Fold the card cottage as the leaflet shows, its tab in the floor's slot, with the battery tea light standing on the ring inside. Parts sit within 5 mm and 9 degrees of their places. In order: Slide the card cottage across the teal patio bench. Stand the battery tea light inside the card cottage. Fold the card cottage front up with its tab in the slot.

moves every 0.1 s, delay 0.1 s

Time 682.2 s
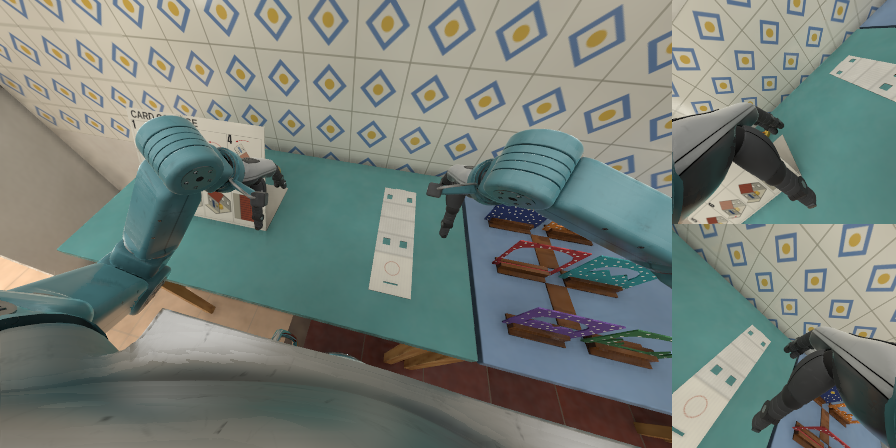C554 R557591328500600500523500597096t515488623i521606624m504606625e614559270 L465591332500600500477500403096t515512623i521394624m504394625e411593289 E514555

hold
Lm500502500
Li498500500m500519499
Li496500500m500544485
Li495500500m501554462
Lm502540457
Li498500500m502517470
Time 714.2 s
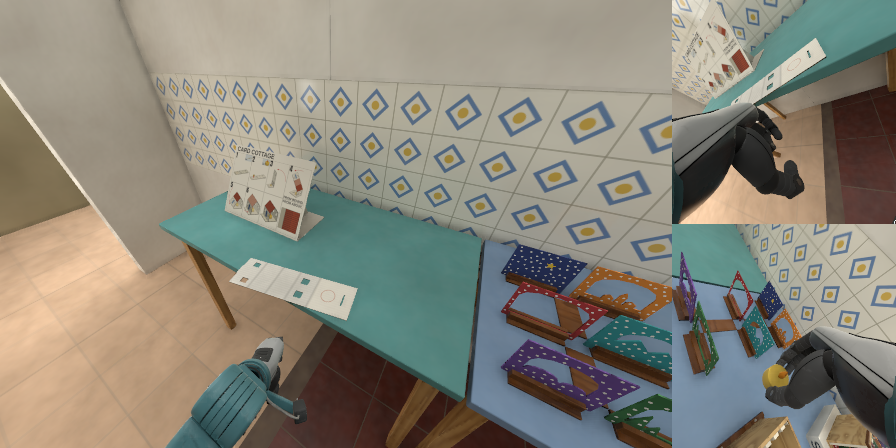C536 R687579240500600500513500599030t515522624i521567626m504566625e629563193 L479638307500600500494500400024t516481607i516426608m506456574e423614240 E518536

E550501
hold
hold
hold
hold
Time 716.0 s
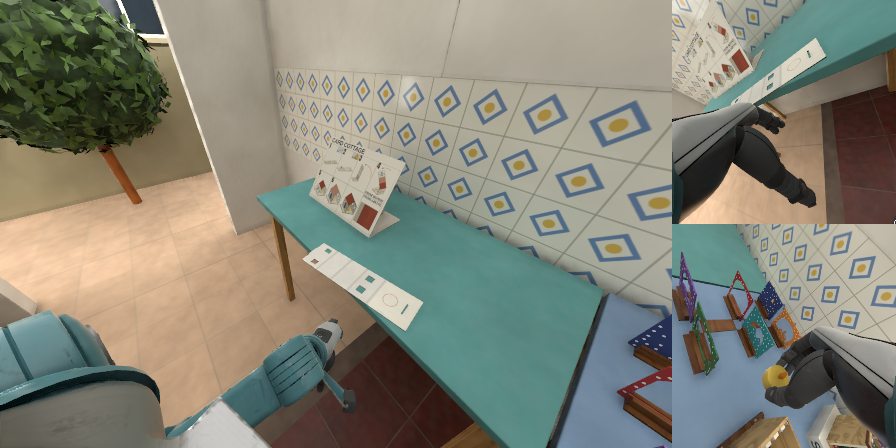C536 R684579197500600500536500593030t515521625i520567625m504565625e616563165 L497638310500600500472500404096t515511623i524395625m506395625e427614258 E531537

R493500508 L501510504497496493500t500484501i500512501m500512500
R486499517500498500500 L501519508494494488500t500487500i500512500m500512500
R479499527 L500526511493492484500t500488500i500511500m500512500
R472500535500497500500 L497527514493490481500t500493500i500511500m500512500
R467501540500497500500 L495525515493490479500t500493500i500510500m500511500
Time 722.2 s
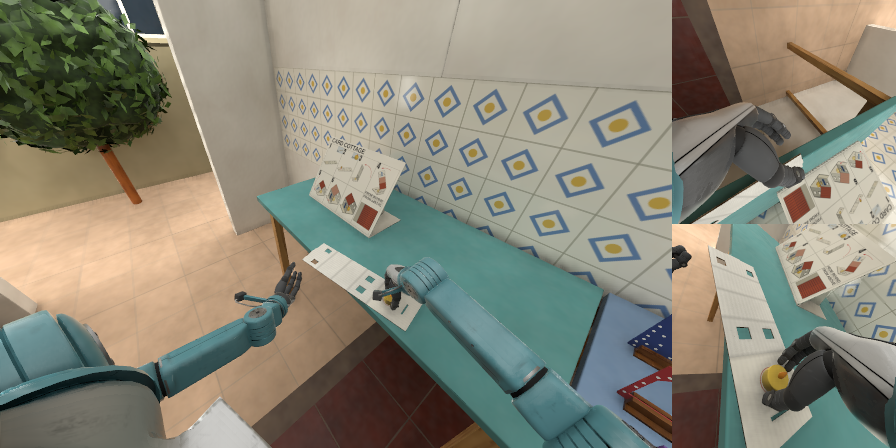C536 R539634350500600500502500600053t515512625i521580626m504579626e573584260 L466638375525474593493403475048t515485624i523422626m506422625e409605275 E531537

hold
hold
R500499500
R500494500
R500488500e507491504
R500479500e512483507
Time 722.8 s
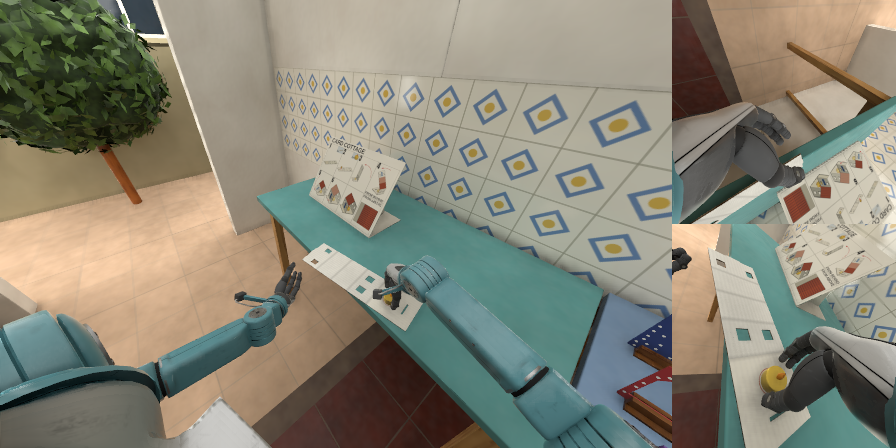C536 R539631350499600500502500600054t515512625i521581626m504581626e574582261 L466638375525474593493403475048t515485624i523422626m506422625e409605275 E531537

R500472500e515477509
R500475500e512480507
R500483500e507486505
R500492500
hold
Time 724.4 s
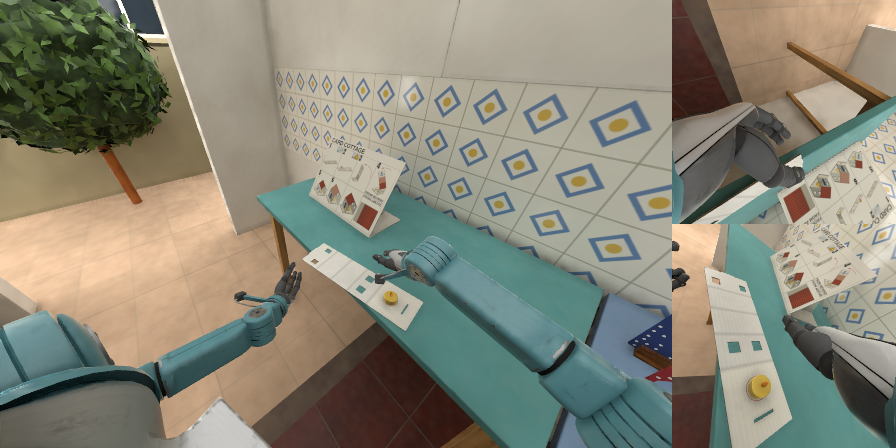C536 R539621350500600500502500600029t561601576i527641600m504648607e579574264 L466638375525474593493403475048t515485624i523422626m506422625e409605275 E531537

Rt487486516i502481516m501403500
Rt479481515i502477516m501406457
Rt479485508m501446442
Ri500490505
Rt494497500i500493503
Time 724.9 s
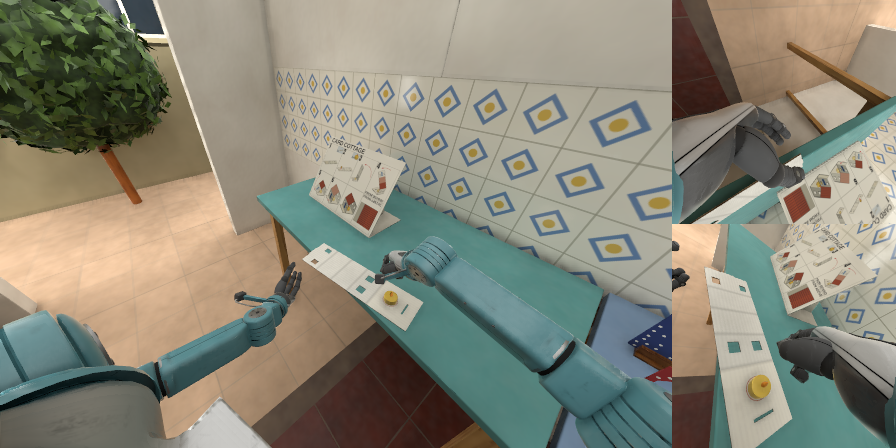C536 R539621350500600500502500600000t534581594i529614619m505540571e579574264 L466638375525474593493403475048t515485624i523422626m506422625e409605275 E531537

Rt499497501m500500493
R501499500500499499500m500501495
R503494499502497499500
R505489498504494498500
R512492491504489497500t499500500
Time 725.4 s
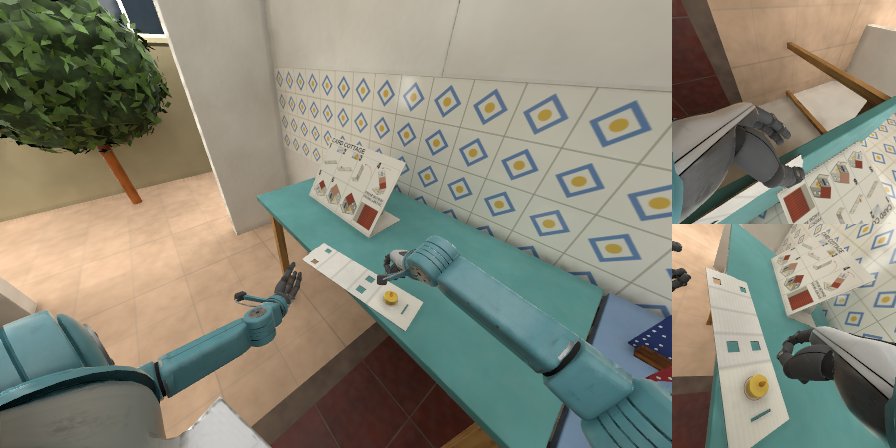C536 R540618349501600503497497600000t533578595i529610621m506540564e582573263 L466638375525474593493403475048t515485624i523422626m506422625e409605275 E531537

R520500482504485496500
R528511472501486498500
R532518466498489500500
R531522465495493502500e533505468
R528523468495496503500
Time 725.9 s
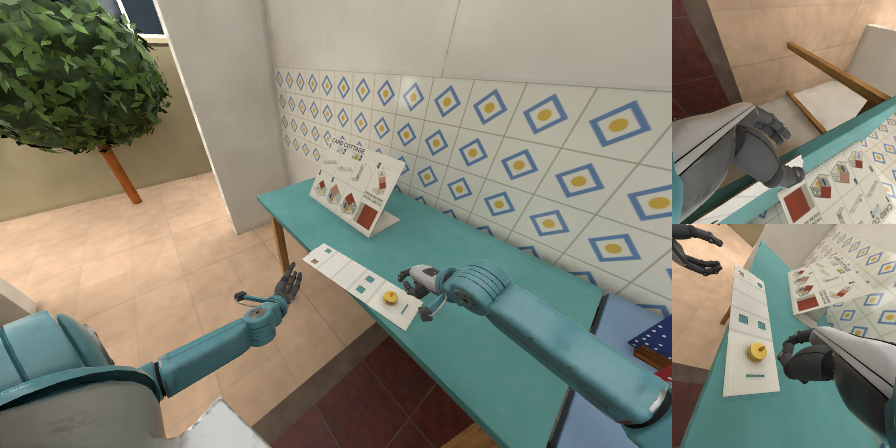C536 R554624335503600504476496597000t532578595i529610621m506540564e599577249 L466638375525474593493403475048t515485624i523422626m506422625e409605275 E531537

R520521477496498503500
R511516487497499502500
R504509495
hold
hold
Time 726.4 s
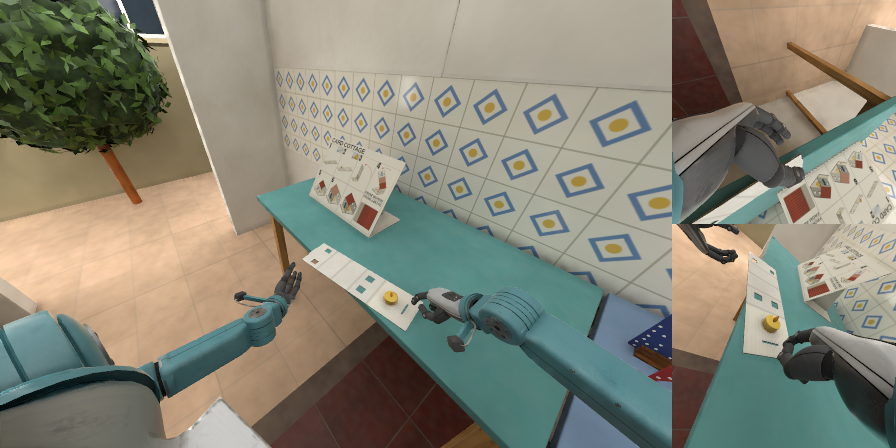C536 R560631328500600500474500596000t532578595i529610621m506540564e604579243 L466638375525474593493403475048t515485624i523422626m506422625e409605275 E531537

hold
R499507501 L509503512t500495500i500505500m500505500
R499514501 L517506523
R500514500 L519504526i500505500m500505500
R500509498 L517502521t500496500i500506500m500505500
R500507496 L512500514i500506500m500505500
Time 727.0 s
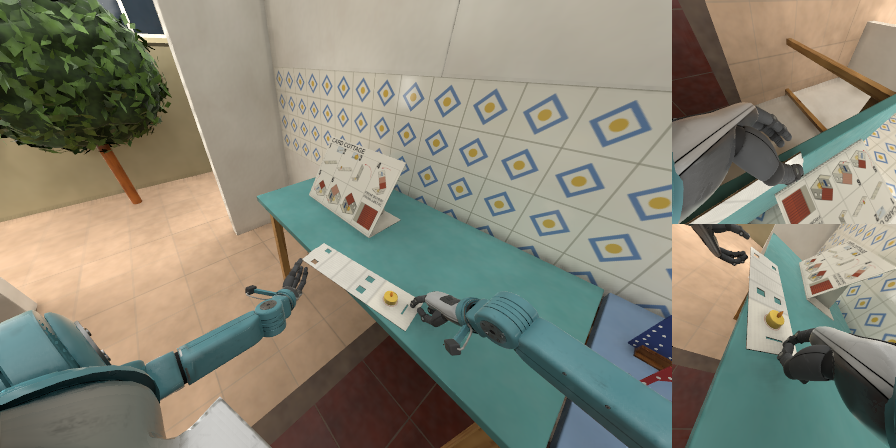C536 R560635328500600500474500597000t532578595i529610621m506540564e602581242 L472639384525474593493403475038t515480624i523427626m506428625e417607283 E531537

R501507496 L508500508t500496500i500506500m500505500
Lt500496500i500506500m500505500
L501500501t500496500i500506500m500505500
Ri499497501 Lt500496500i500506500m500505500
R500503499498501499500 Lt500496500i500506500m500505500
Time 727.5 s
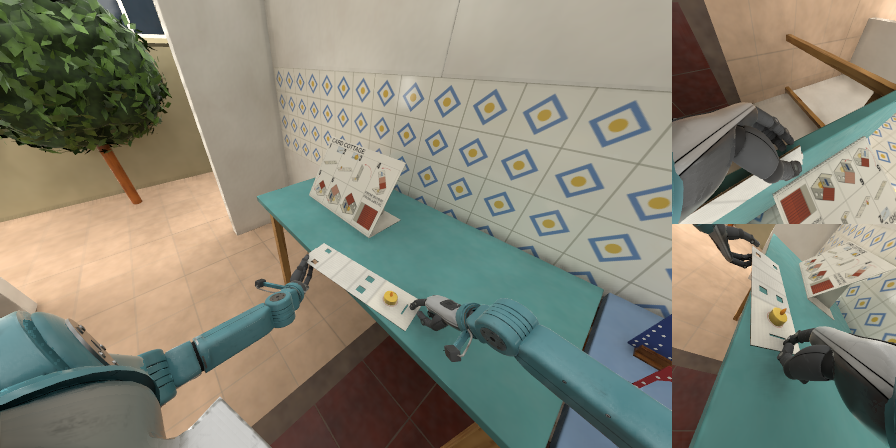C536 R560637328500600501474499596000t532578595i529612620m506540564e603582241 L475640387525474593493403475023t515475624i524437626m506436625e419608285 E531537

Ri499497502 Lt500496500i500506500m500505500
R501504499i499496502 Lt500496500i500506500m500505500
R501504499 Lt500495500i500507500m500505500
L500499501t500495500i500506499m500505500
Ri499495502 L500495501502500502500t500495500m500505500
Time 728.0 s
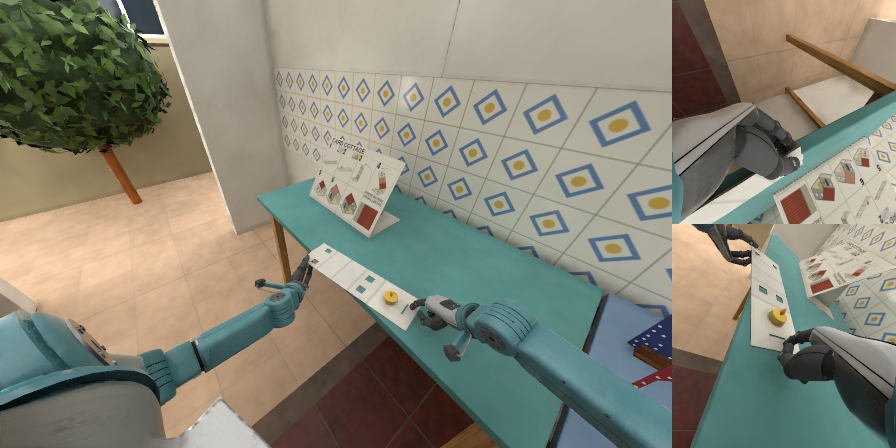C536 R560637328500600501474499597000t532578595i529612621m506540564e603582241 L475640387525474593493403475008t515468624i524446626m506443626e419607285 E531537

L500490500504500504500t500495500m500505500
L501481499507500508500t500497500
L502472499510500512500t501487495i498507497m500506496e495497503
Ri499495502 L504468498512500514500t503473488i496515494m499512492e496497503
L505467497513500514500t505463480i494520490m498517489e498498502
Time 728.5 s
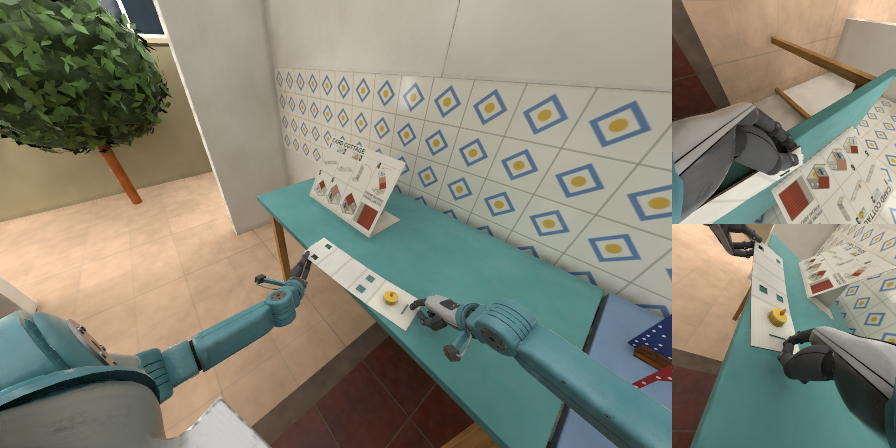C536 R560636328500600501474499597000t532578595i529611621m506540564e603582241 L476630387530467590507407464000t516463624i524449625m507449625e417606286 E531537

L506469495513500515500t504465480e499499501
L507471494514500515500t505463480i493519491m497517490e500500501
Ri500494502 L508474494514500514500e501500501
L509476493513500514500i494519490
L511478491513500515500
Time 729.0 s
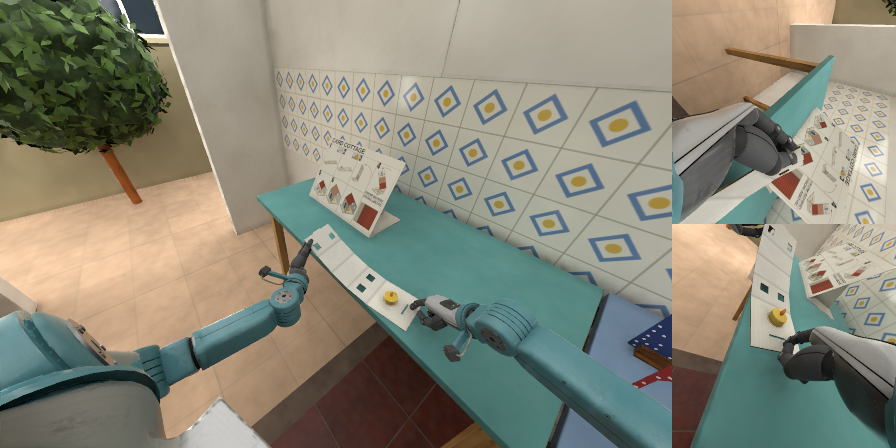C536 R560636328500600501474499597000t532578595i529611621m506540564e603582241 L480614383540457581531423444000t515463624i524451625m507450624e417606286 E531537

L512479490513500515500
Ri499494501 L513480489513500514500
L514482488513501514500
L515483488513501515500
L516484487513501515500
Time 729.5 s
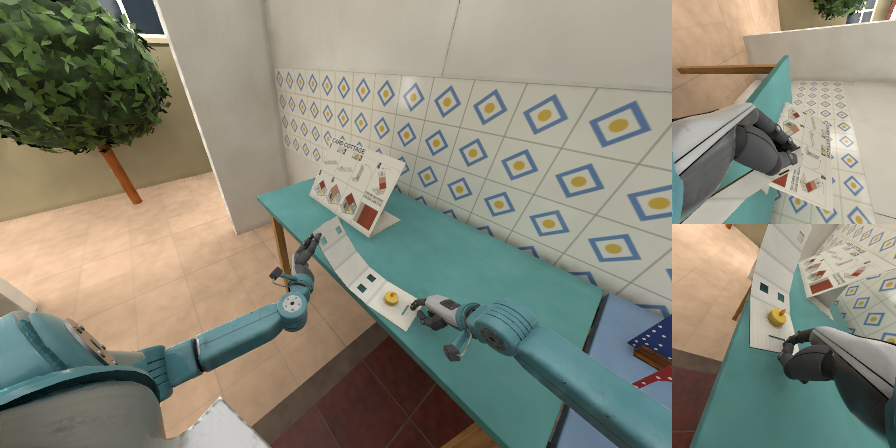C536 R560636328500600502474498597000t532578595i529609621m506540564e603582241 L487603377553452570549449429000t515463624i523451625m507450624e419606287 E531537

Ri500495502 L517486486513500515500
L517488486513500514500
L515491488511501511500
L510495492508501509500
Ri499494502 L503504498509501511500e496495507
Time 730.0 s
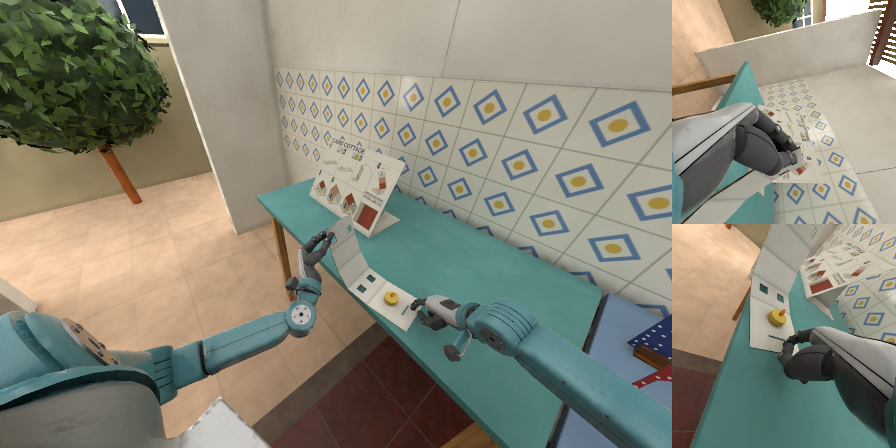C536 R560636328500600502475498597000t532578595i529609621m506540564e603582241 L496596370565453560558479421000t515463624i523451625m507450624e421607287 E531537

L497513503511501513500e494493510
L497515503512500514500e496494509
L501512500512500514500
Ri500494502 L505507496512501514500
L508503494512501515500
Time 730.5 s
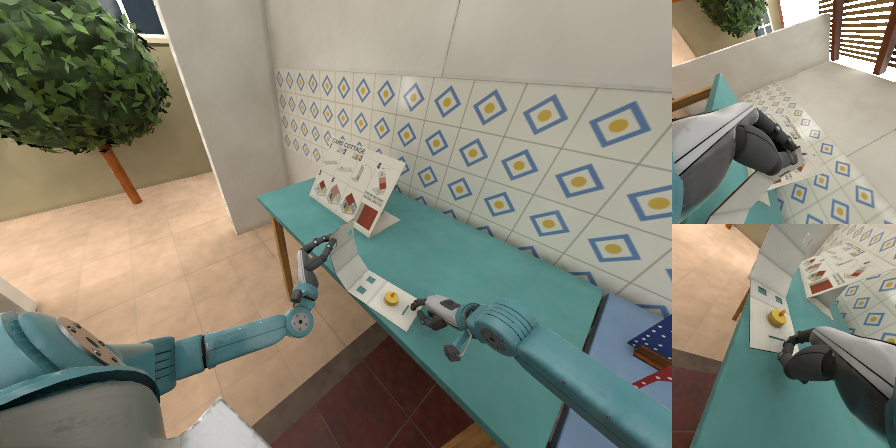C536 R560636328500600502474498597000t532578595i528609621m506540564e603582241 L496601370575458551559509420000t515463624i523451625m507450624e419605292 E531537

Ri500494503 L509501493512500515500
L509500493513500515500
Ri500495502 L509501493513500515500
Ri500496502 L509502493512501515500
Ri500496501 L509503493512501515500t505462479i494520490m498515491
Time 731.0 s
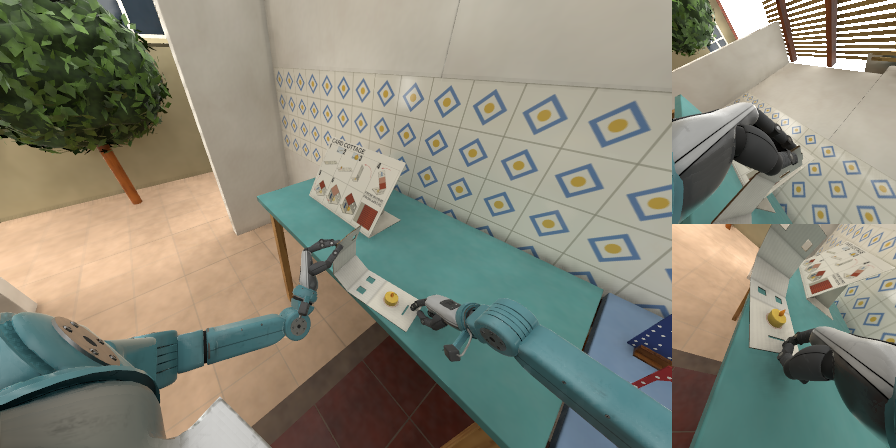C536 R560636328500600502475498597000t532578595i529609622m506540564e603582241 L501602366585470543553542426000t516463624i523451625m507451624e419603294 E531537

L509504493512501515500
Ri500494501 L508504493512500514500
Ri500496501 L508504493512500514500
L508505493512501515500
Ri500497501 L508505493513501515500
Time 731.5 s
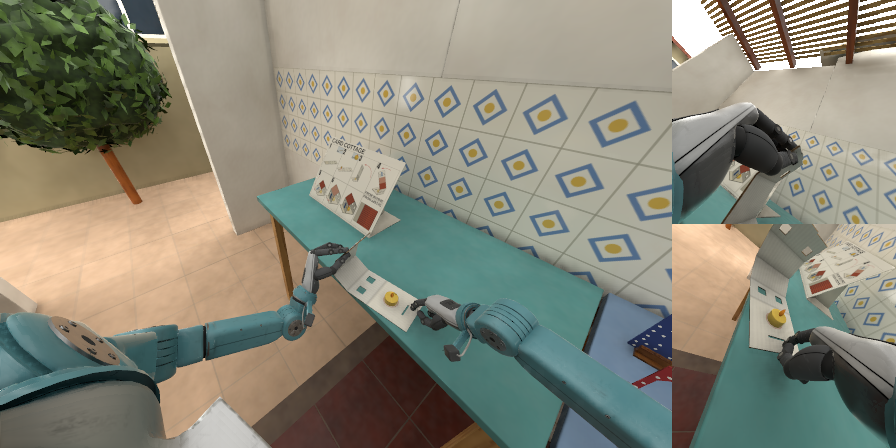C536 R560636328500600502475498597000t532578595i529609622m506540564e603582241 L506604361591484538538569439000t516463624i524451625m506451625e418602296 E531537

L508505493513500515500
L509505493512500515500
L509506493512500515500e495492508
L508506493512501515500e495492508
L507507494512501515500e495493506
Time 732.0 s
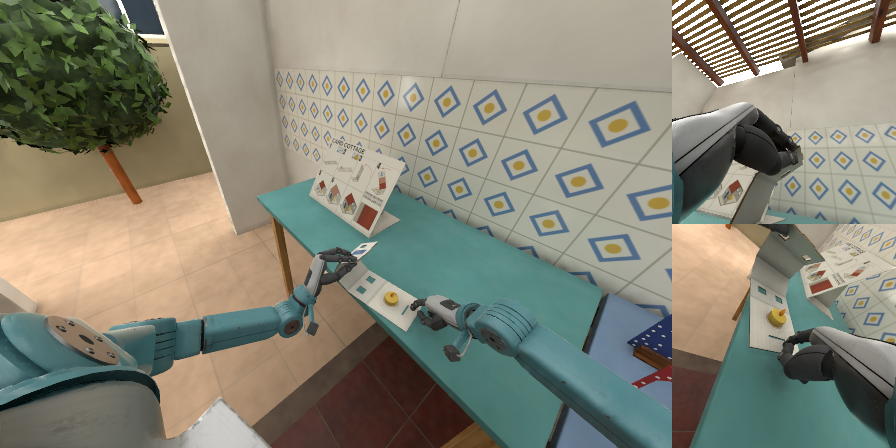C536 R560637328500600502475498597000t532578595i529609621m506540564e603582241 L511608357593501536516589457000t516463624i524451625m506451624e416599299 E531537

Ri500497501 L508508494512500515500
L507508494512500515500
L506508495511500514500
L504506497508500510500
L503504498505501507500
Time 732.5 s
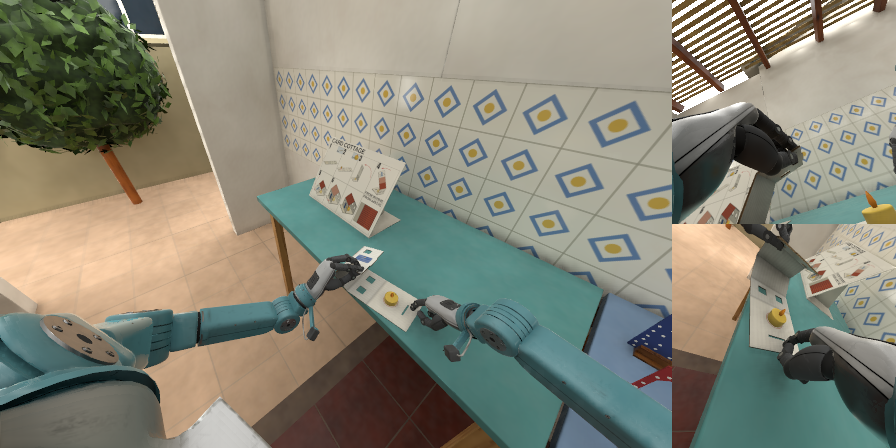C536 R560637328500600502475498597000t532578595i529610621m506540564e603582241 L515612354591516538492597477000t516463624i524451625m506451624e415597301 E531537

Lm499514492
hold
Ri499497502
hold
hold
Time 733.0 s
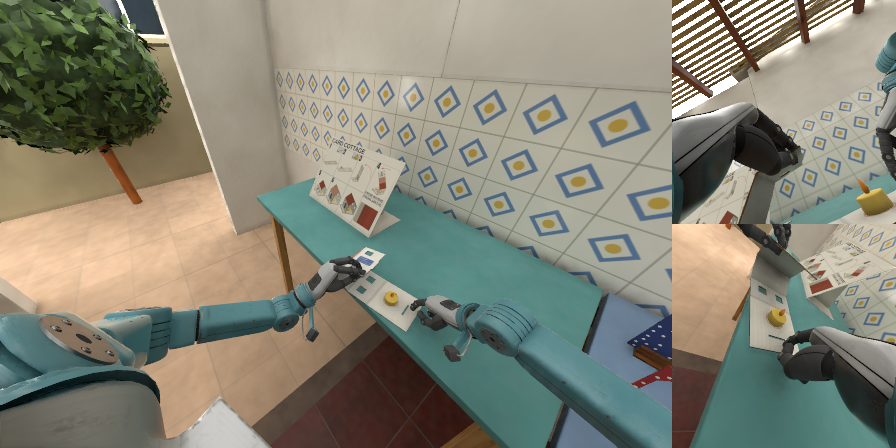C536 R560637328500600502474498597000t532578595i529610622m506540564e603582241 L515613354590519538488597480000t516463624i524451625m505451625e414596301 E531537

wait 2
Ri500497501 L500501501
hold
L500501501
Ri500497500
hold
Ri500498500
L500502501502499503500
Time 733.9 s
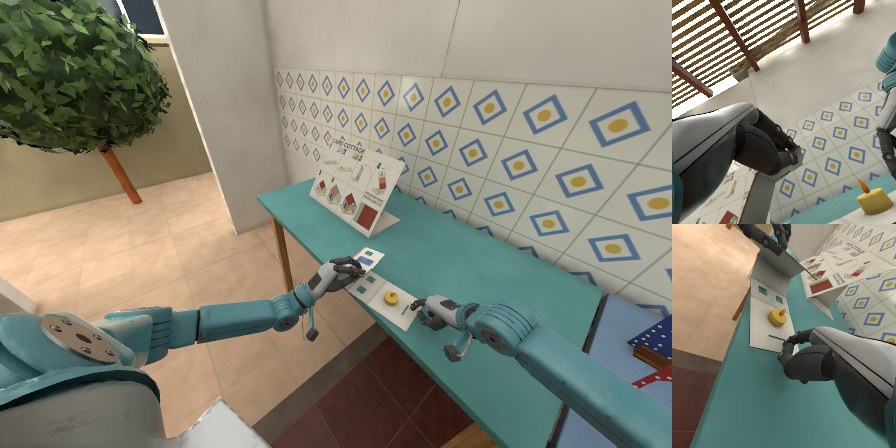C536 R560637328500600502474498597000t532578595i529610621m506540564e603582241 L515613354591519538488597480000t516463624i524451625m505451625e414596301 E531537

L501504500504499506500
L502505499506500508500
L503506498506500508500t504462479i493520489m500513492
L503504498506500508500
Ri499497502 L504500497505500507500
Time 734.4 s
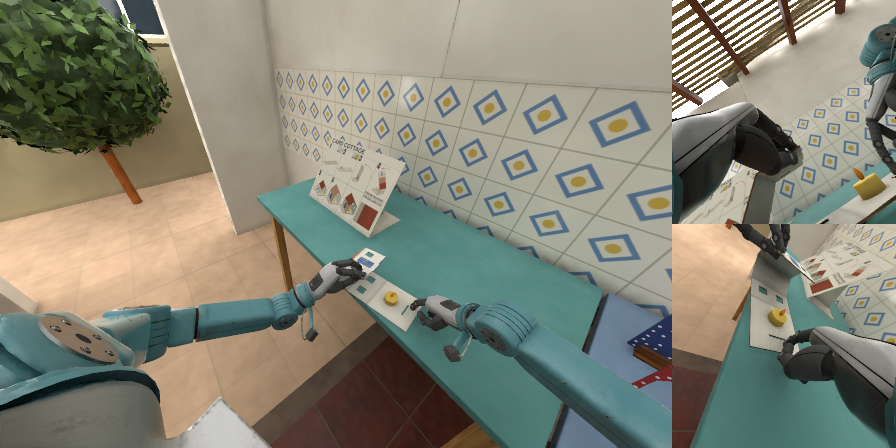C536 R560637328500600501474499597000t532578595i529610621m506540564e603582241 L516615353588525541478597488000t515463624i524451625m505451625e413595302 E531537

Ri499496502 L507496494506500507500
Ri499497502 L510494491509500510500
L514494488511500513500
L516495486512500515500
Ri500497501 L517496486512500515500
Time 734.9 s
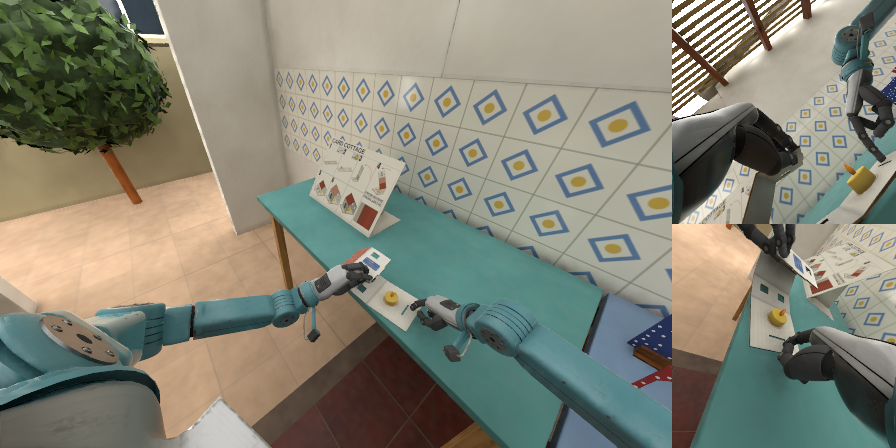C536 R560636328500600502474498597000t532578595i528610622m506540564e603582241 L521613349583533545461592503000t515463624i524451625m505451625e412594302 E531537

R501505499 L517498486512500515500
Ri500497500 L517500485512500515500
L518502485513500515500
L518504485513500515500
L517506485512500515500
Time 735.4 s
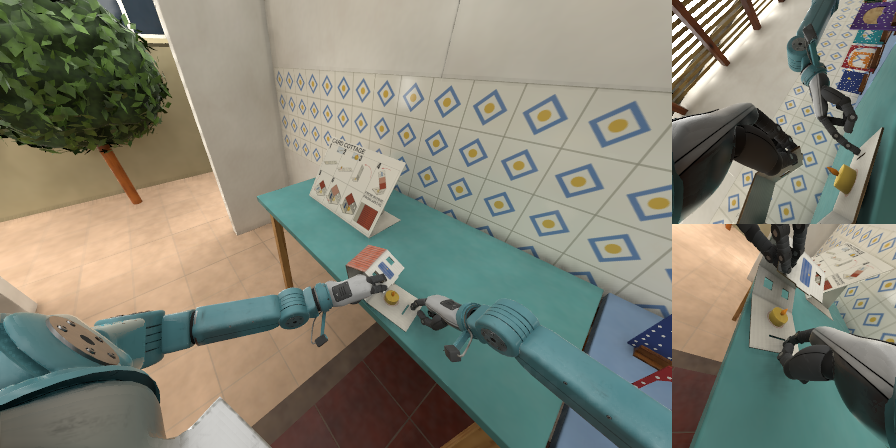C536 R560636328499600502474498597000t532578595i529610621m506540564e603582241 L530614341572543555438575523000t515463624i524451625m505451625e415599298 E531537

L516509487512500515500
L513511489512500515500
Ri500496502 L511513491512500515500
L509514493513500515500i493521489m500512493
L508514494513500515500
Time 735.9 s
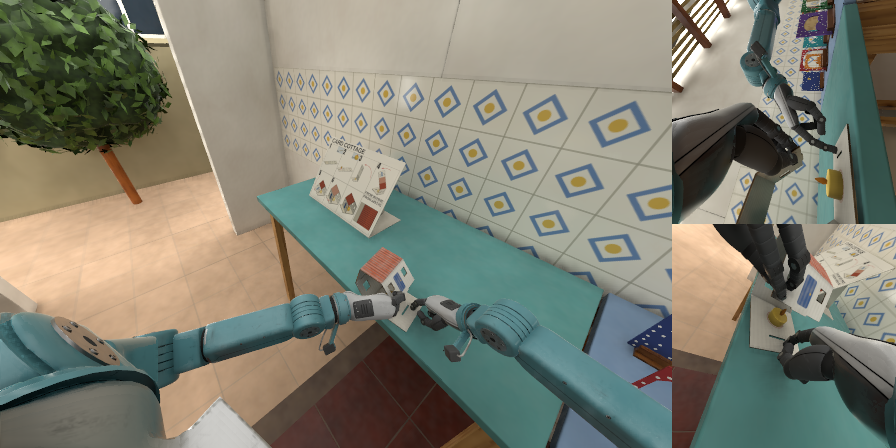C536 R560637328500600502474498597000t532578595i529610621m506540564e603582241 L537619335559547565421548537000t515463624i524451625m505451625e422605293 E531537

L508515494512500515500
L508515494512500515500e515511490
L506516495513500515500
L505515496512500514500
L504514498511499513500
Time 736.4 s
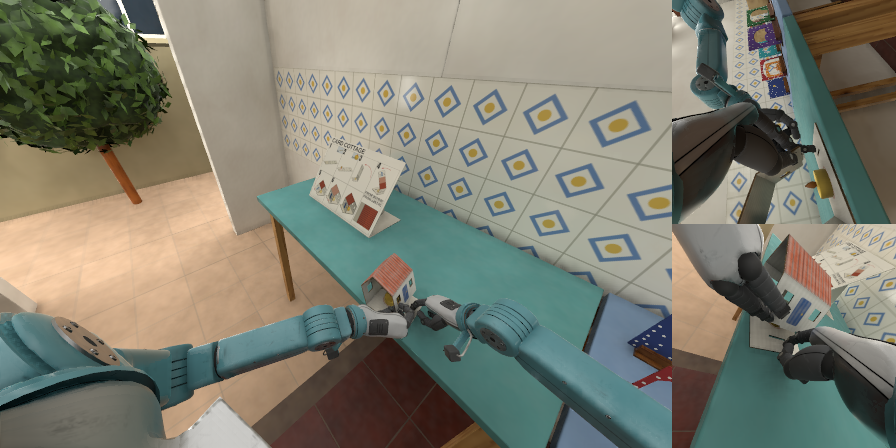C536 R560636328500600501474498597000t532578595i529610621m506540564e603582241 L540627333547545576412516545000t515463624i524451625m504451625e428610288 E531537

Ri499496501 L503511499508499510500
L502508499505500507500
L501504500503500504500
hold
hold
